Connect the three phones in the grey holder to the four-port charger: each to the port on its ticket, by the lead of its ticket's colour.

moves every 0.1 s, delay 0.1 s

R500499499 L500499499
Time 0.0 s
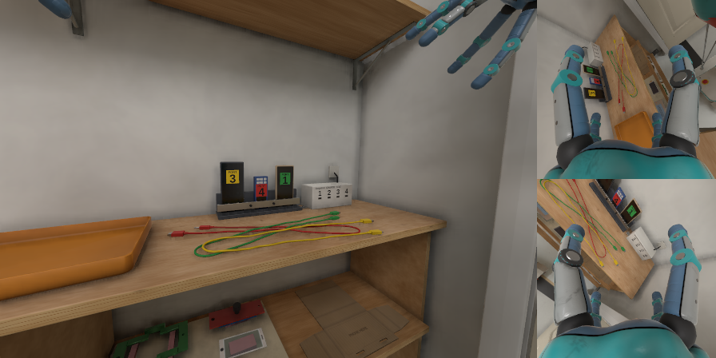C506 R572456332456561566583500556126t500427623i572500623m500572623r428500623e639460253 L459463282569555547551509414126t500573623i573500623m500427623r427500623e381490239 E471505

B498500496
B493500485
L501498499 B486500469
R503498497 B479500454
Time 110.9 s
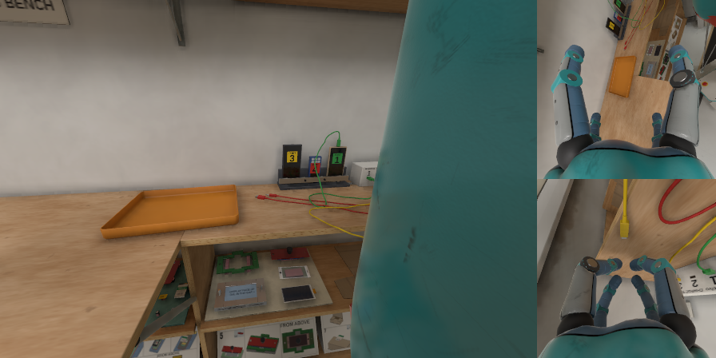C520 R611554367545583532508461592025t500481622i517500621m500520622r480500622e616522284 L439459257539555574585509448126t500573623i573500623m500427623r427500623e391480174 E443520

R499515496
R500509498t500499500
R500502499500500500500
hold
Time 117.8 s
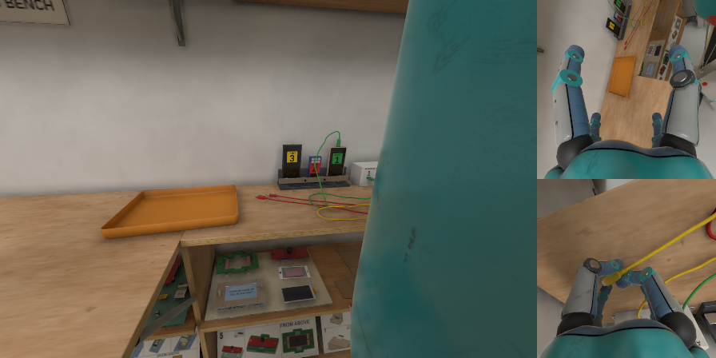C520 R623565385501599510440493580043t500485622i490500607m500541623r459500623e619509307 L439459257539555574585509448126t500573623i573500623m500427623r427500623e391480174 E443520

R501503500t500499500i501500500
Rt500498500i502500501m500502500r498500500
Rt500497500i504500502m500504500r496500500
Rt500497500i505500502m500505500r495500500
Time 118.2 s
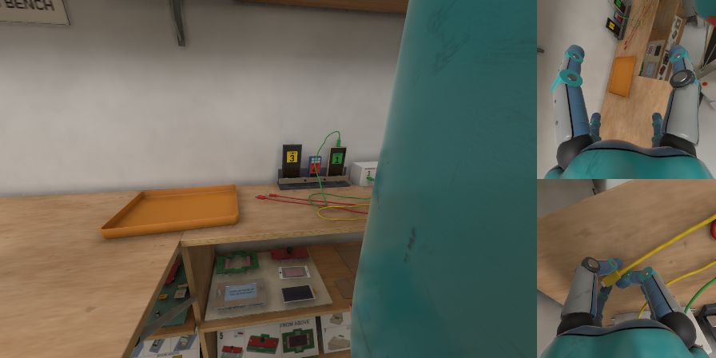C520 R624566385502599510440493580046t500482622i491500607m500542623r458500623e618509307 L439459257539555574585509448126t500573623i573500623m500427623r427500623e391480174 E443520

Rt500482500i528500511m500511500r489500500
Rt500478500i540500513m500508500r492500500
Rt500482500i541500512m500504500r496500500
Rt500494500i526500507m500498500r502500500
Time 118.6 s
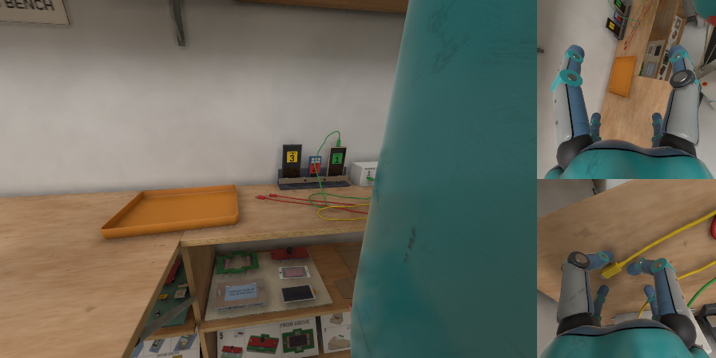C520 R624566385501599510440493580073t500464623i518500618m500551623r449500623e618509307 L439459257539555574585509448126t500573623i573500623m500427623r427500623e391480174 E443520

Ri513500503m500495500r505500500
Rm500493500r507500500
Ri502500501m500493500r507500500
Rm500493500r507500500
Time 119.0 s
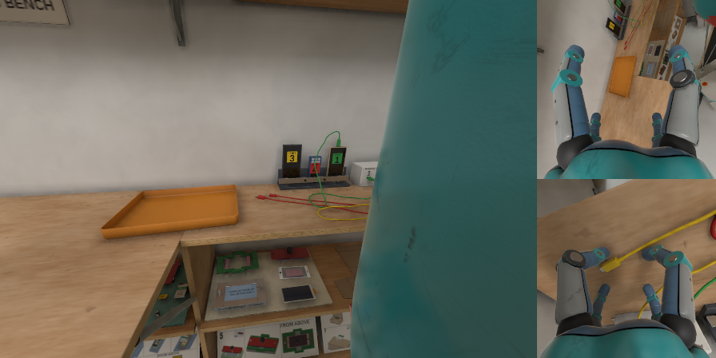C520 R624566385501599510440493580070t500462623i536500623m500546623r454500623e618509307 L439459257539555574585509448126t500573623i573500623m500427623r427500623e391480174 E443520

Ri501500500m500493500r507500500
hold
R499497499t500504500i496500500
R497487498t500511500i488500500m500490500r510500500
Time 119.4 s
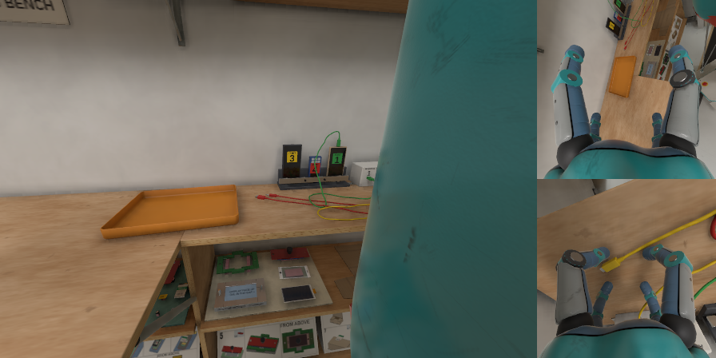C520 R623566385501599510440493580063t500462623i537500623m500539623r461500623e618509307 L439459257539555574585509448126t500573623i573500623m500427623r427500623e391480174 E443520

R493477497500499501500t500511500m500488500r512500500
R486475497500493502500t500511500i488500500m500488500r512500500
R479478497501487503500t500504500i495500500m500489500r512500500
R472481497501484504500t500504500i495500500m500495500r506500500
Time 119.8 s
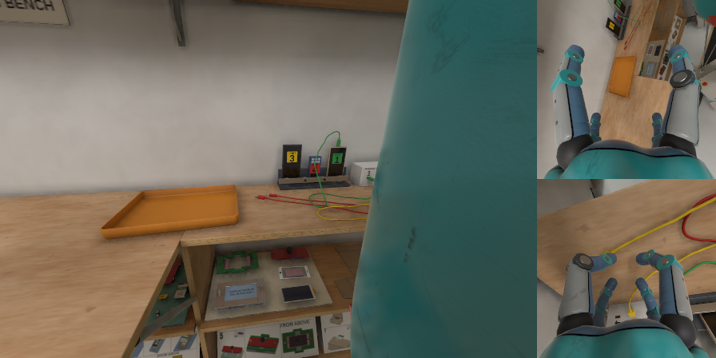C520 R619557384499599511435491575040t500474623i525500623m500528623r472500623e620507306 L439459257539555574585509448126t500573623i573500623m500427623r427500623e391480174 E443520

R466484497501483505500t500504501m500495500r505500500
R459485497502482505500t500505498i491500497m500493497r507500497
R454487498502482506500t500502500i499500500m500498500r502500500
R451489499502483506500
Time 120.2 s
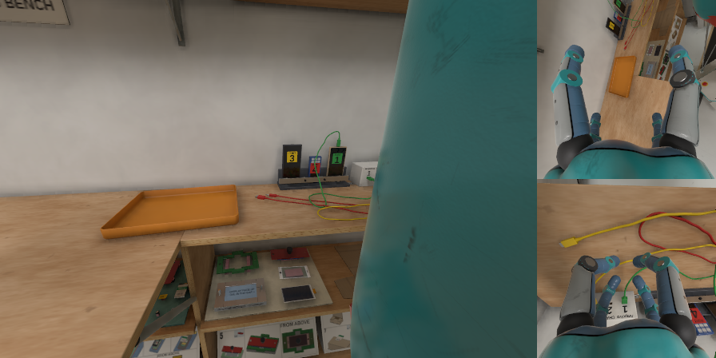C520 R602550383489599512418484555028t500479622i519500622m500520622r480500622e621506305 L439459257539555574585509448126t500573623i573500623m500427623r427500623e391480174 E443520

R449491499503483505500
R448493500504483505500
R448494502504484505500
R448495503504485504500
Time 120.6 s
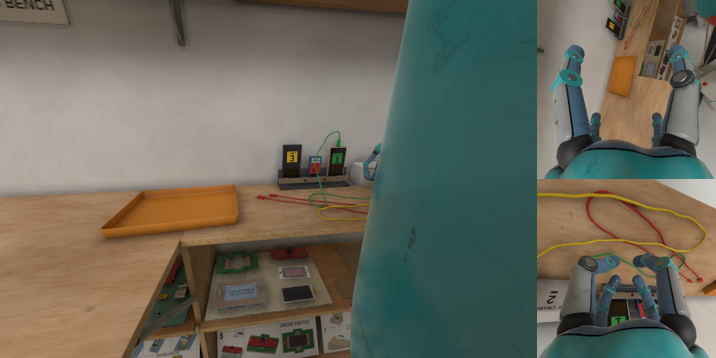C520 R579547382478597512408475532030t500479623i521500623m500522623r479500623e618508309 L439459257539555574585509448126t500573623i573500623m500427623r427500623e391480174 E443520

R448497504504485504500
R448498506504485505500
R448499507505486505500
R448500507506486504500
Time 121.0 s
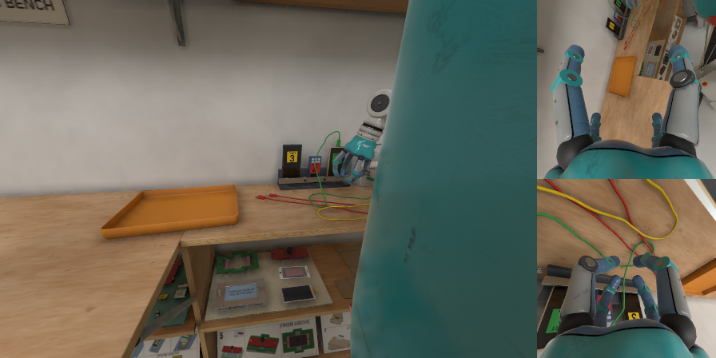C520 R556546385469594512406468508030t500479623i521500623m500522623r479500623e612511318 L439459257539555574585509448126t500573623i573500623m500427623r427500623e391480174 E443520

R448502508506485504500
R449503510506485505500
R450505512507485505500
R452507512508484505500
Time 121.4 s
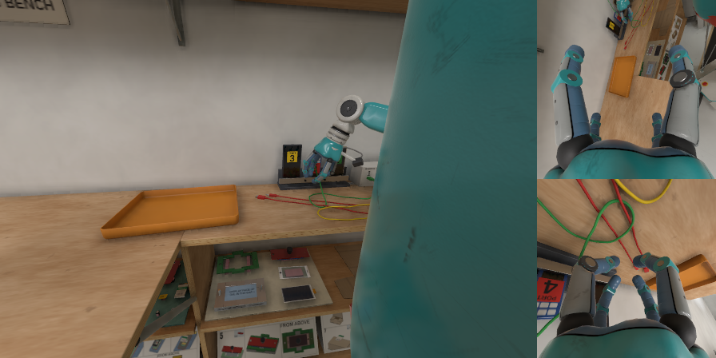C520 R532548389460591513409463484030t500479623i521500623m500522623r479500623e603514328 L439459257539555574585509448126t500573623i573500623m500427623r427500623e391480174 E443520

R455508512508484505500
R460509512508485505500
R466510512509485505500
R475510511508487504500
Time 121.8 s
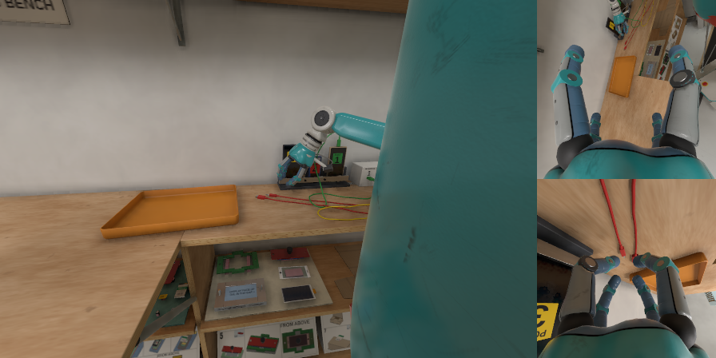C520 R513552394451586513419460458030t500479623i521500623m500522623r479500623e591517336 L439459257539555574585509448126t500573623i573500623m500427623r427500623e392480174 E443520

R482510510506491503500
R487512509504495502500
R491513508
R495508505500500500500
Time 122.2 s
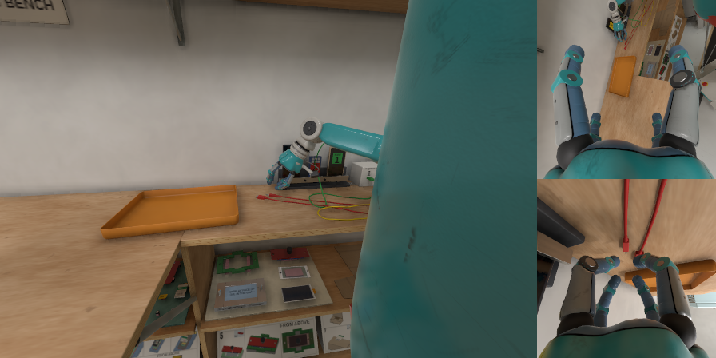C520 R505557399446583513426461445030t500479623i521500623m500522623r479500623e584521339 L439459257539555574585509448126t500573623i573500623m500427623r427500623e392480174 E443520

hold
hold
hold
hold
R500503499
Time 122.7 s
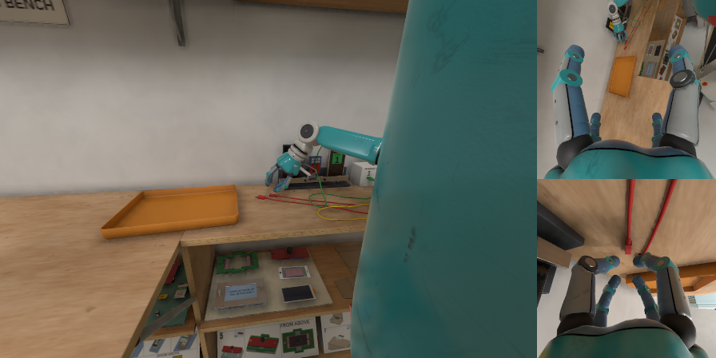C520 R504559400446583513426461445030t500479623i521500623m500522623r479500623e582521340 L439459257539555574585509448126t500573623i573500623m500427623r427500623e392480174 E443520

R499508499
R498512499e495509496
R498512499
R499509499
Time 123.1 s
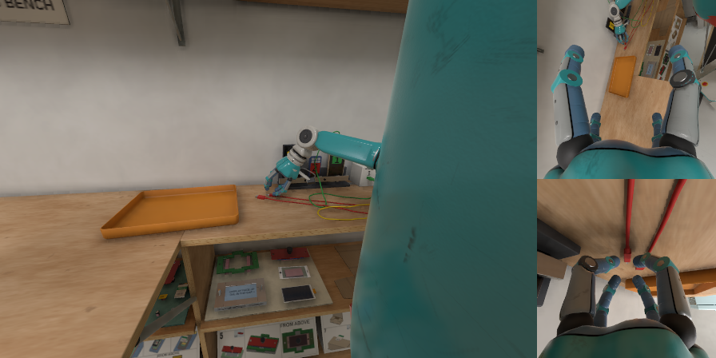C520 R503563399446583513426461445030t500479623i521500623m500522623r479500623e581523339 L439459257539555574585509448126t500573623i573500623m500427623r427500623e392480174 E443520

R500506499
hold
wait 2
R501502499t500507501i495500500m500495500r506500500
R501503499t500509501
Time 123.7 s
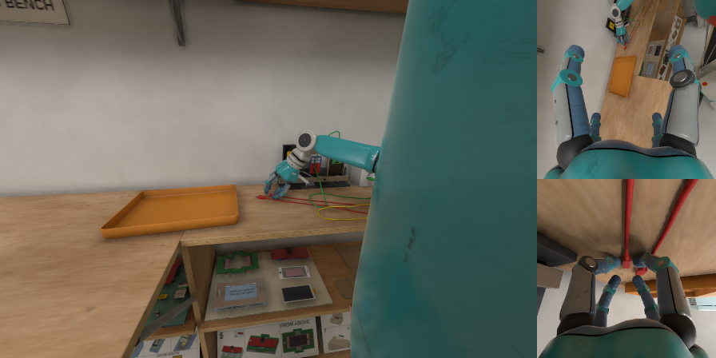C520 R503565399446583513426461445029t500480623i521500623m500522623r479500623e580525338 L439459257539555574585509448126t500573623i573500623m500427623r427500623e392480174 E443520

Rt500504501i495500500m500495500
R500502500t500503500i496500500m500494499r506500499
R500502500t500499500i501500501m500494500
Rt500504498i495500498m500494497r506500497
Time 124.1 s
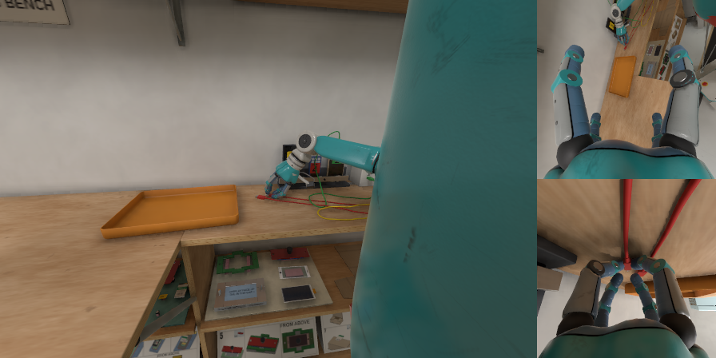C520 R503566399446583513426461445016t500487623i516500623m500516623r485500623e580525338 L439459257539555574585509448126t500573623i573500623m500427623r427500623e391480174 E443520

Rt500512493i484500491m500485491r515500491
Rt500518489i476500484m500478484r522500484
Rt500516490i478500486m500483488r518500488
Rt500514492i479500488m500487492r513500492
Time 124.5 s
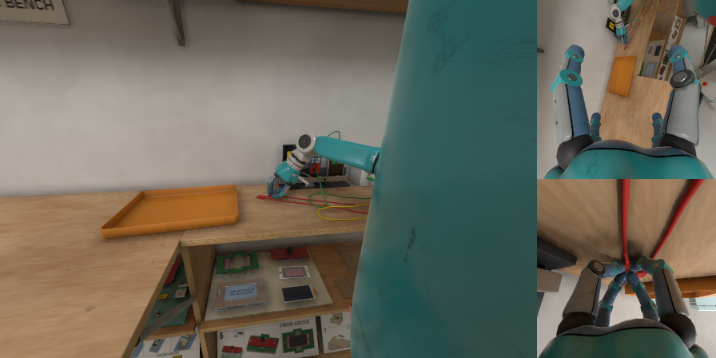C520 R503566399446583513426461445003t500490622i514500622m500507618r494500618e580525338 L439459257539555574585509448126t500573623i573500623m500427623r427500623e392480174 E443520

hold
Rm500509505r491500505
Ri479500487m500508502r492500502
Rt500513492m500508502r492500502
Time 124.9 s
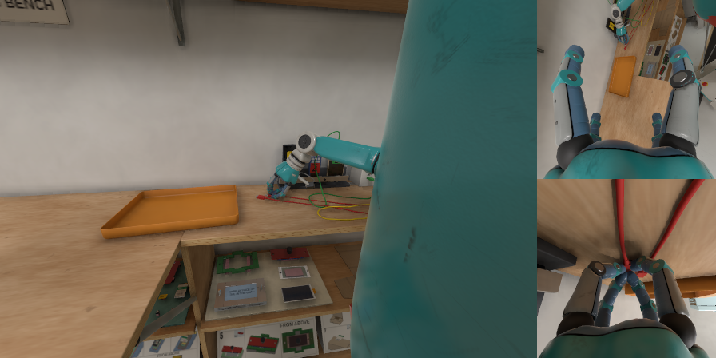C520 R503566399446583513426461445003t500490622i514500622m500507619r494500619e580525338 L439459257539555574585509448126t500573623i573500623m500427623r427500623e391480174 E443520

Rm500508501r492500501
Rm500509502r491500502
Rm500509502r491500502
Rm500510501r490500501
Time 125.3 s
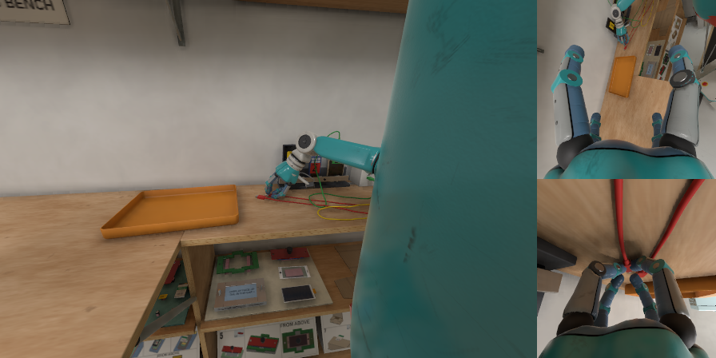C520 R503566399446583513426461445013t500491621i514500622m500517622r484500621e580525338 L439459257539555574585509448126t500573623i573500623m500427623r427500623e391480174 E443520

Rm500510501r490500501
hold
hold
hold
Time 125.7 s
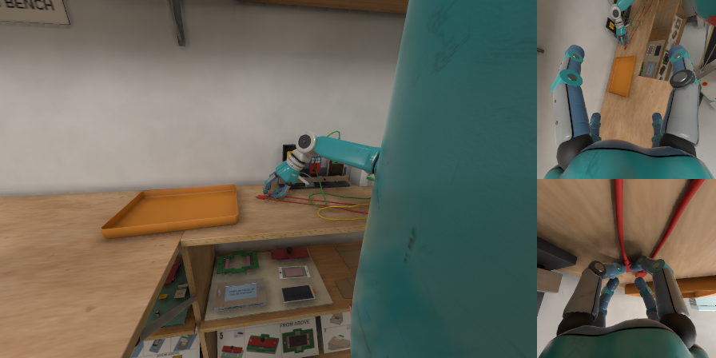C520 R503566399446583513426461445023t500491621i514500622m500528623r474500623e580525338 L439459257539555574585509448126t500573623i573500623m500427623r427500623e391480174 E443520

Rm500507500r493500501
Rm500510500r489500500
Rm500510500r489500500
Rm500508500r491500500
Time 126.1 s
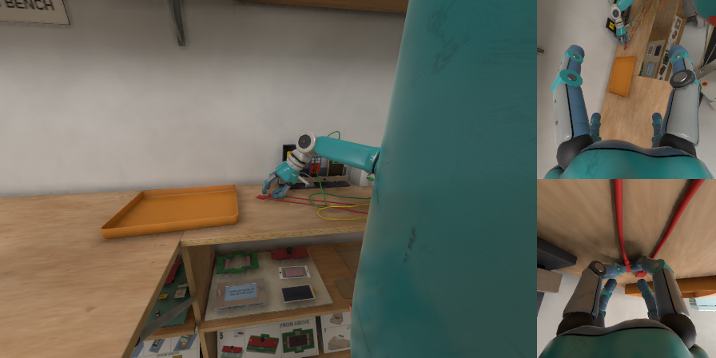C520 R503566399446583513426461445029t500491621i514500622m500534623r468500623e580525338 L439459257539555574585509448126t500573623i573500623m500427623r427500623e391480174 E443520

hold
hold
hold
hold
hold
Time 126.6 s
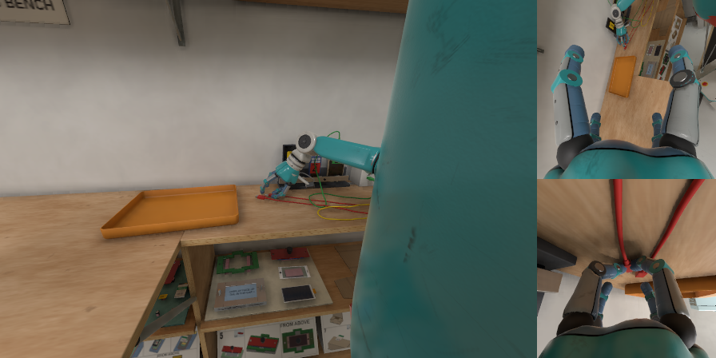C520 R503566399446583513426461445037t500491621i514500622m500541623r459500623e580525338 L439459257539555574585509448126t500573623i573500623m500427623r427500623e391480174 E443520

hold
R503490495t500509495i486500493
R505479490501499500500
R506475491505496499500i485500492
R507477494509493498500i484500491
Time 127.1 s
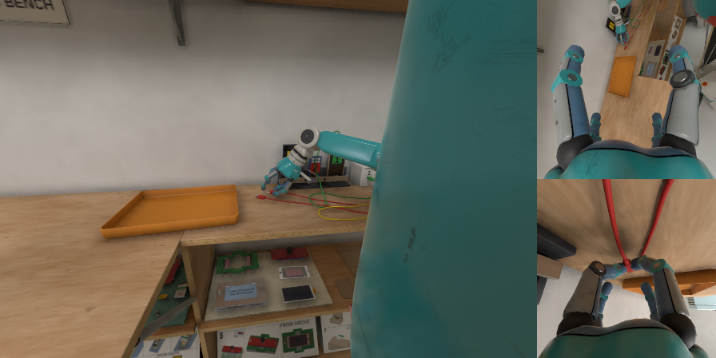C520 R504561397446583514427462444036t500492621i516500622m500541623r459500623e583524337 L439459257539555574585509448126t500573623i573500623m500427623r427500623e392480174 E443520

R508480496512491496500i483500491
R509481497514490496500t500507496
R509482498514490496500
R510482499514490495500
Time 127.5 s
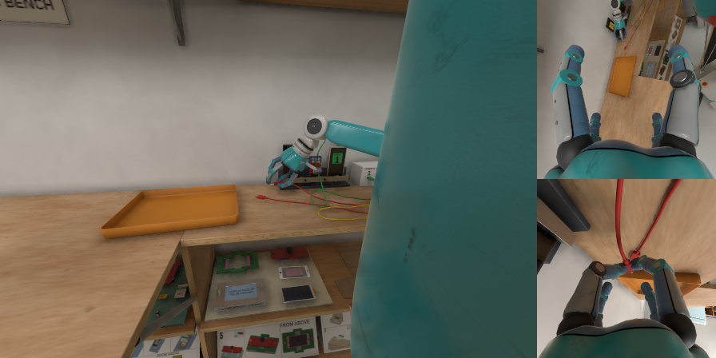C520 R508553395448583522434478428036t500492621i516500622m500541623r459500623e589519337 L439459257539555574585509448126t500573623i573500623m500427623r427500623e392480174 E443520

R510483500514489494500
R511482500514489494500
R512482501513490493500
R513483502513490493500
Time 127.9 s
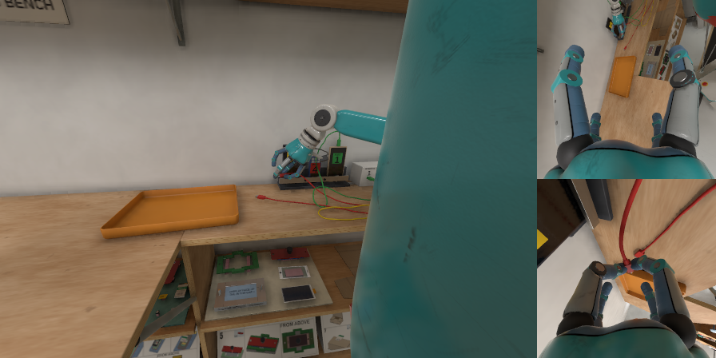C520 R512545395451581532446500416036t500492621i516500622m500541623r459500623e595513336 L439459257539555574585509448126t500573623i573500623m500427623r427500623e392480174 E443520

R513484503513490493500
R513484503513491493500
R513483504513491492500
R514484505513490491500
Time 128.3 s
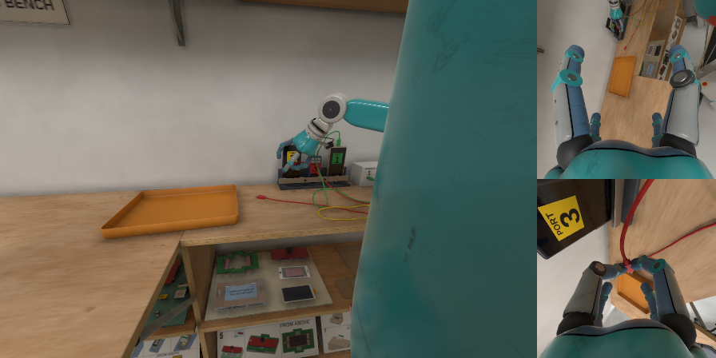C520 R518539397455579541460523411036t500492621i516500622m500541623r459500623e601507335 L439459257539555574585509448126t500573623i573500623m500427623r427500623e391480174 E443520

R514485505513490491500
R514486505513491491500
R514486506512491490500
R514487507512491490500
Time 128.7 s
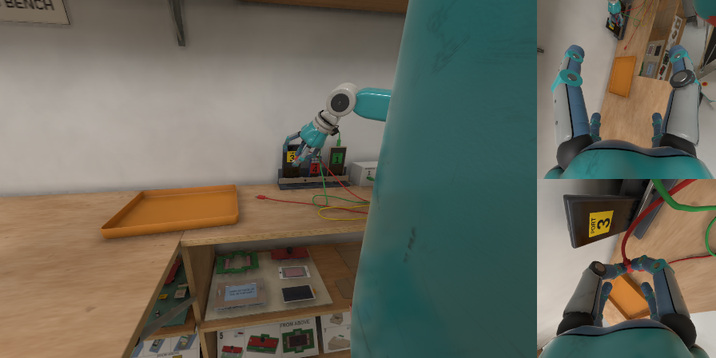C520 R524532400459576550478545413036t500492621i516500622m500541623r459500623e605501333 L439459257539555574585509448126t500573623i573500623m500427623r427500623e391480174 E443520

R514488508512491490500
R514488508512491490500e506494495
R513489508512492489500
R513490509512492489500
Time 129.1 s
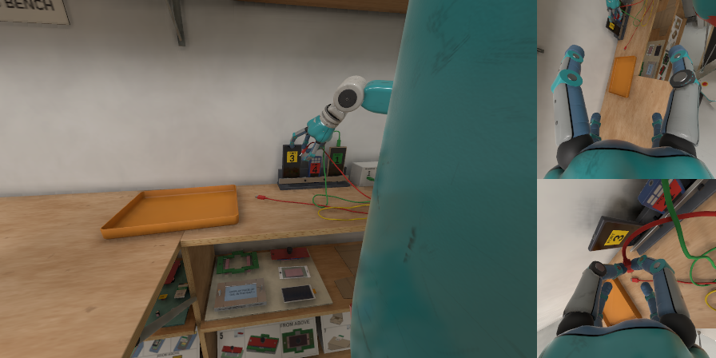C520 R530528404463572558498562422036t500492621i516500622m500541623r459500623e609497331 L439459257539555574585509448126t500573623i573500623m500427623r427500623e391480174 E443520

R513491509511492488500
R513492510511492488500
R512494510511492488500
R512495510510493487500
